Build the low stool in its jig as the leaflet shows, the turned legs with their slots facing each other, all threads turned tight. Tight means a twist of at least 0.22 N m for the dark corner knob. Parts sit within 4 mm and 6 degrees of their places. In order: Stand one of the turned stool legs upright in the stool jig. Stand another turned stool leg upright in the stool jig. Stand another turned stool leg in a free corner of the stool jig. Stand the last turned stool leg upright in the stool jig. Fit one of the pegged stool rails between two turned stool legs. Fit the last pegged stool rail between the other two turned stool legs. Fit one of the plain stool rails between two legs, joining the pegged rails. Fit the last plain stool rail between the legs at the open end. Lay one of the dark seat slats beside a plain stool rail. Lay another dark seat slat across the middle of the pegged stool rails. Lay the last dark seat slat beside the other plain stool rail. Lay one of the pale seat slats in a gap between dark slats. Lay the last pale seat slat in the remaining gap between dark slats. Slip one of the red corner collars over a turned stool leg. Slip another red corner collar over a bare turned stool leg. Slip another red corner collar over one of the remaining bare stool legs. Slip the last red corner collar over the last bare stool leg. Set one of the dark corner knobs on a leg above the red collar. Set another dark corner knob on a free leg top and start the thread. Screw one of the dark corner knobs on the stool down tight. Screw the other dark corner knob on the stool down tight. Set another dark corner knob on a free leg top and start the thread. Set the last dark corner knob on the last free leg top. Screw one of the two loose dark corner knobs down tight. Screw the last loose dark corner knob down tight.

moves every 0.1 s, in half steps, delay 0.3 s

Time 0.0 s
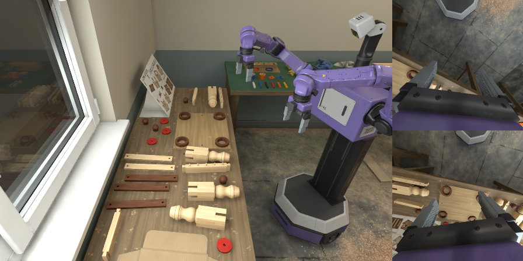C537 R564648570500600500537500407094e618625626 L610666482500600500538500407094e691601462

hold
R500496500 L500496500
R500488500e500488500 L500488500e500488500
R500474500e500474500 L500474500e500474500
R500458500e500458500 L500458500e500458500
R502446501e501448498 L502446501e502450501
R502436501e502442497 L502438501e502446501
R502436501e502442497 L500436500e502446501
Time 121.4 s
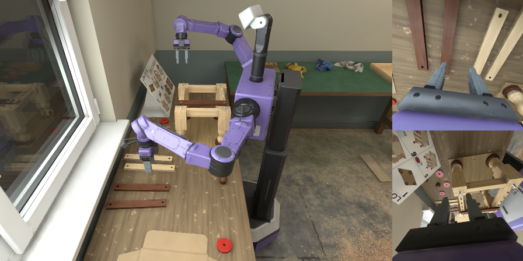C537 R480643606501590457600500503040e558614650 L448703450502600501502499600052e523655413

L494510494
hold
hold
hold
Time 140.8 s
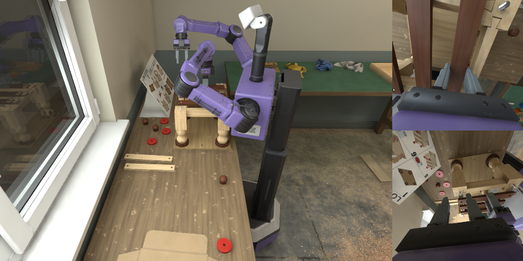C537 R480643606501590457600500503040e558614650 L513666572500600500501500600035e490620492

hold
hold
L500506500
L500512500
L500512500
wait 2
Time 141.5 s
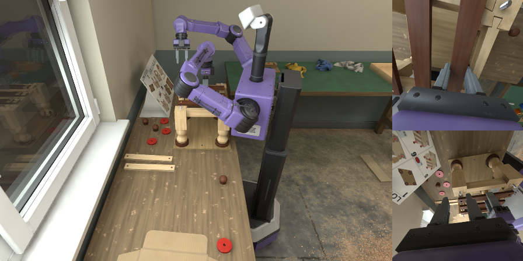C537 R480643606501590457600500503040e558614650 L513666572500600500501500600035e490620492

hold
L500500500
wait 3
L500500500500500500511
L500502500
hold
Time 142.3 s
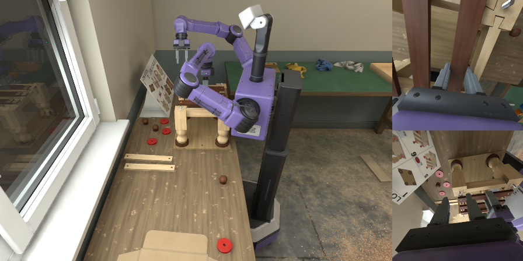C537 R480643606501590457600500503040e558614650 L513667572500600500501500600035e490621492

hold
hold
hold
L501492498
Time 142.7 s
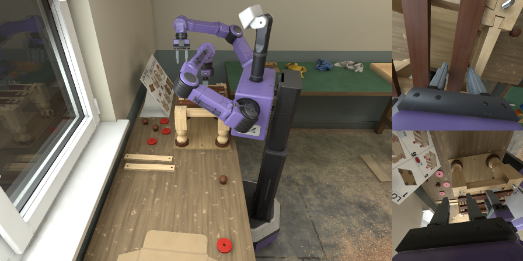C537 R480643606501590457600500503040e558614650 L513668572500600500501500600046e490621492

L499474497
L488456488
L463446468
L437452446501502498500e493496438
L414470427e485512421
L402488415500502500500e481526411
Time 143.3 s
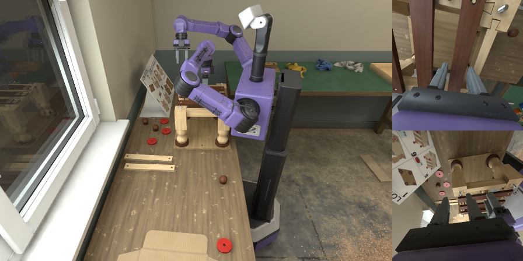C537 R480643606501590457600500503040e558614650 L512663571500600500501500600046e491619491

L396496409e486528407
L398498406499502502503e492530409
L403496402e499528408
L408496397497502501503e505526410
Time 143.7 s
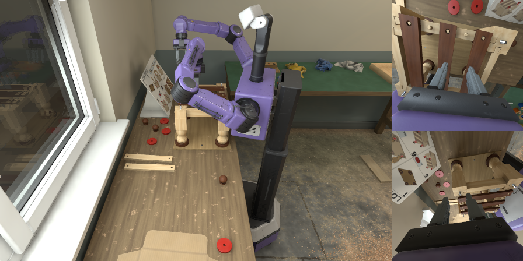C537 R480643606501590457600500503040e558614650 L498658559500600501502499600046e489620479

L414500392e510528410
L419512390e512536411
L426530390e513548412
L431548393
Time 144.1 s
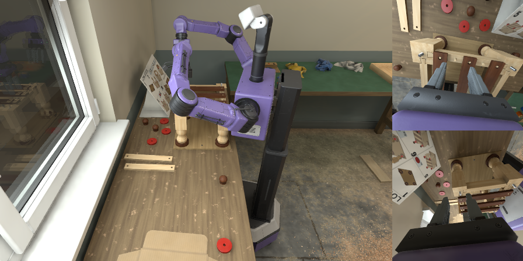C537 R480643606501590457600500503040e558614650 L482657542500600501503499600052e488625463

L437564396500502500500
L442574399
L444582403
L449586406
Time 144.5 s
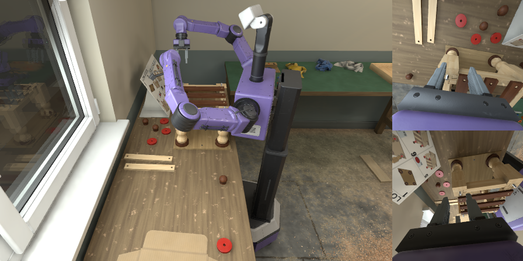C537 R480643606501590457600500503040e558614650 L470663524500600501503499600052e491632448

L450588409
L452590410e535560446
L452592410
L453594411
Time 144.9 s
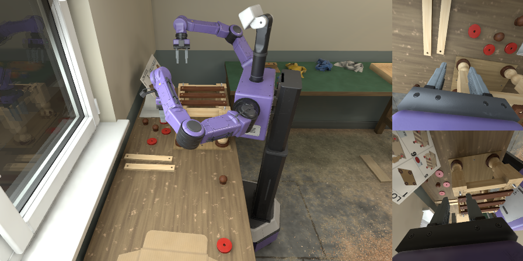C537 R480643606501590457600500503040e558614650 L461676507500600501504499600052e495643436

L453594411
L453592411
L454590414499502502500
L459582421
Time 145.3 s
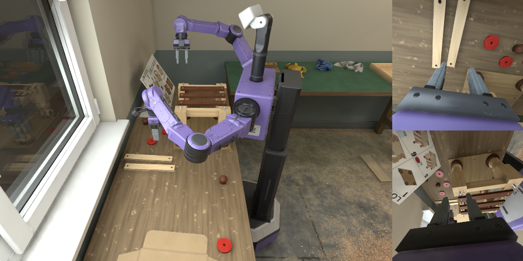C537 R480643606501590457600500503040e558614650 L453692492501600501504499600052e502652427

L467566435
L477546453
L487526476
hold
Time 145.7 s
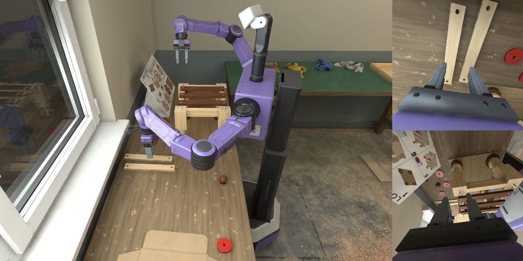C537 R480643606501590457600500503040e558614650 L445707478501600500505500600052e507657422

hold
hold
L500512500
L500526500
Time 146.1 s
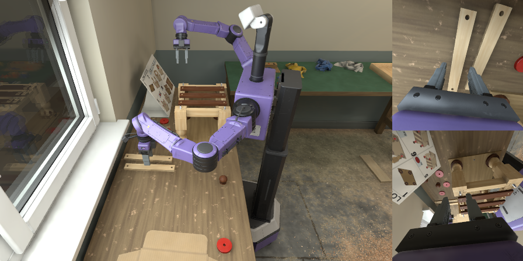C537 R480643606501590457600500503040e558614650 L443712474500600500505500600052e509658421

L499546502
L499556502e498518503
L499554502e498520503
L500544500
L500528500
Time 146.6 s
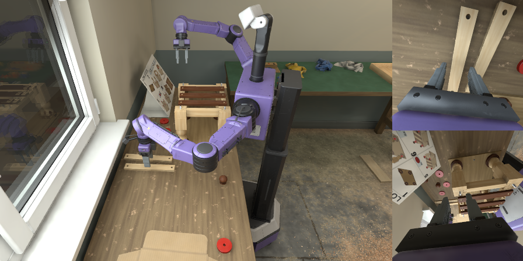C537 R480643606501590457600500503040e558614650 L443715474500600500505500600052e509658421

hold
hold
L502500501498500499468
hold
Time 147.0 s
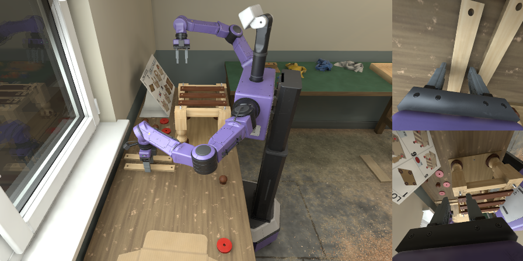C537 R480643606501590457600500503040e558614650 L443723474500600500505500600052e508661422

hold
hold
hold
hold
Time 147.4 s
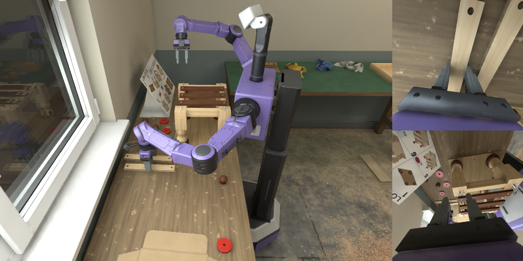C537 R480643606501590457600500503040e558614650 L443724474500600500505500600035e508661422

L500480500
L503456502
L511424509
L525402517
L541390529
L555390540500498500500
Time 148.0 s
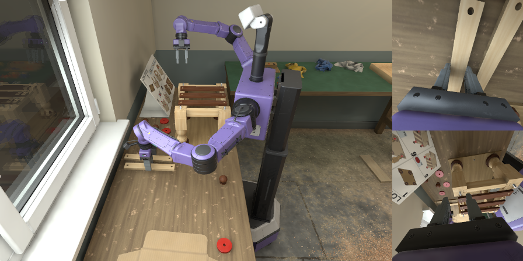C537 R480643606501590457600500503040e558614650 L443721474500600500505500600035e508661422

L565394547
L572396551
L575398554
L574400556e486474512
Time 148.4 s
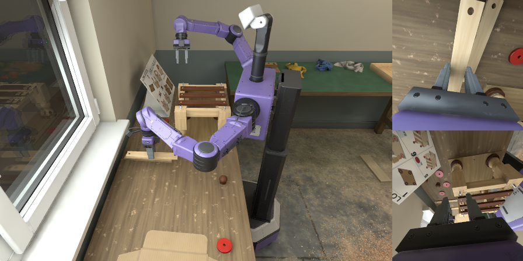C537 R480643606501590457600500503040e558614650 L448704478500600500505500600035e509656421

L574400556e480472518
L572400558
L573400561501498498500
L574404563
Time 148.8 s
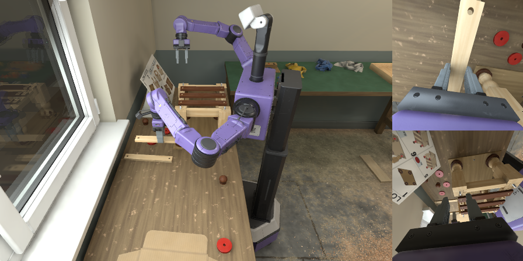C537 R480643606501590457600500503040e558614650 L460687487499600500504500600035e509651421

L574412571
L577422577
L580436588
L583450595500498500500e466440568
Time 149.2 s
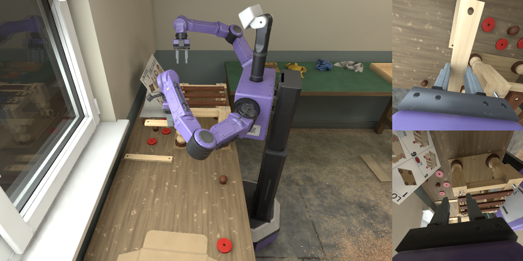C537 R480643606501590457600500503040e558614650 L472670497500600500503500600035e505644425

L585464603e462444578
L586474606e464448586
L585480607e466448594
L583488606e470454599
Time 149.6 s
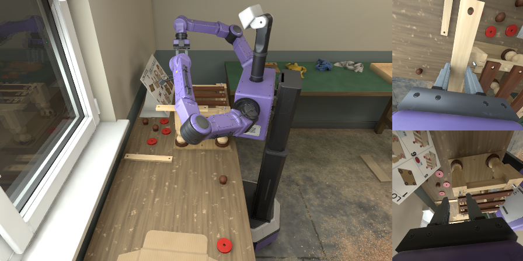C537 R480643606501590457600500503040e558614650 L485659511500600500503500600035e499634434

L579500601
L571514592
L549528565
L528536538
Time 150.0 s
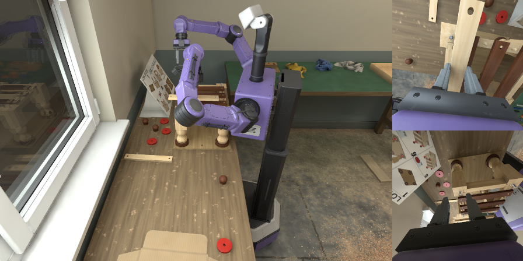C537 R480643606501590457600500503040e558614650 L499655529499600499502501600035e493625449

L511530516
L504518505501498498500
L502508501
hold
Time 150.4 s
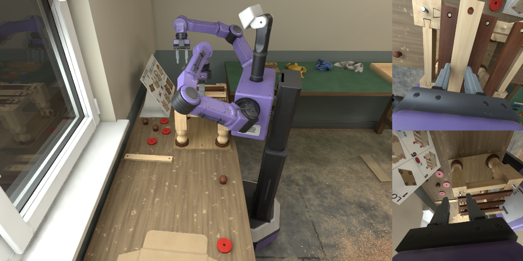C537 R480643606501590457600500503040e558614650 L508658542499600499502501600035e490622461

hold
hold
L500500500
hold
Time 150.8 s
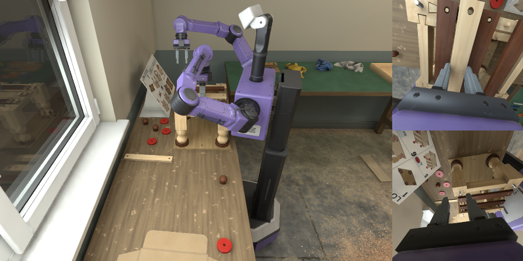C537 R480643606501590457600500503040e558614650 L508661542500600500501500600035e490623462

hold
L502506501
L503514499
L501518498
L501518498
hold
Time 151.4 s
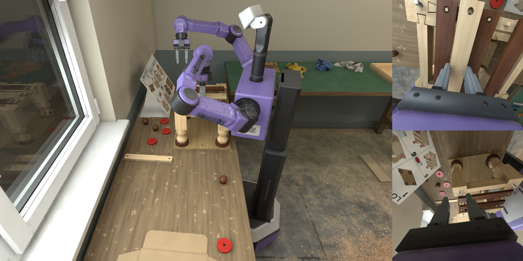C537 R480643606501590457600500503040e558614650 L508661542500600500501500600035e489623462

L500506500
hold
hold
hold
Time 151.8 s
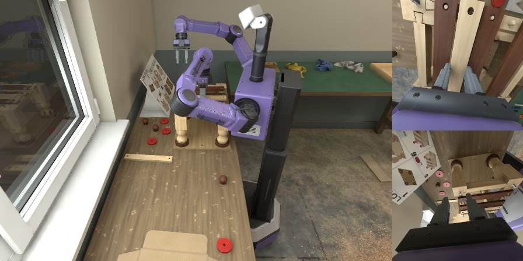C537 R480643606501590457600500503040e558614650 L509664542500600500501500600035e489624462

L500500500503500499510
L500500500503500499508
hold
hold
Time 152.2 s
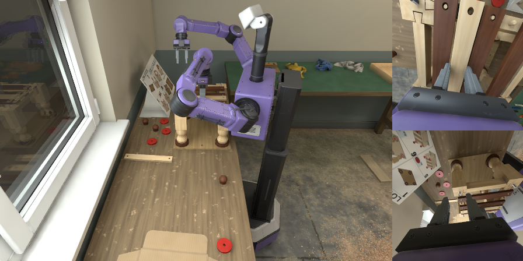C537 R480643606501590457600500503040e558614650 L508664542500600500501500600036e489624462

hold
L500498500
L500494500e498502503
L500490500
L500488500
hold
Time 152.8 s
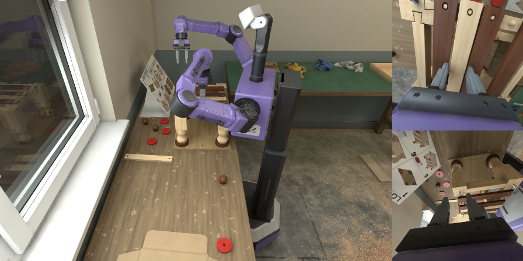C537 R480643606501590457600500503040e558614650 L508664542500600501501499600043e489625462

hold
hold
L501500498500500500471
hold
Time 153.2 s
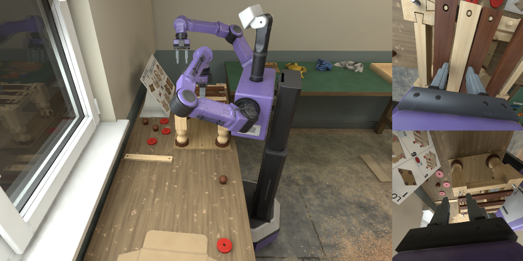C537 R480643606501590457600500503040e558614650 L508663542500600501501499600043e489625462

hold
L500500500
L500504500
L500508500
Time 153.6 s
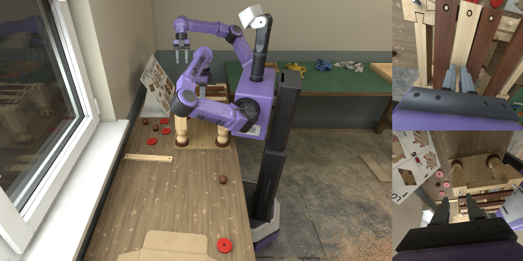C537 R480643606501590457600500503040e558614650 L509663542500600501501499600014e489625462

L500512500
L500512500
L500510500
hold
hold
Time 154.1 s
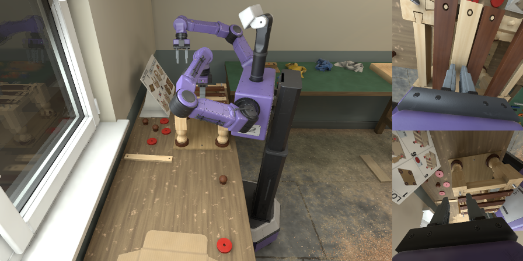C537 R480643606501590457600500503040e558614650 L508664542500600501501499600014e488625462

hold
L498484499500498500500
L491464495500492500500
L471454482500474500500
L449460469500454500500e524480461
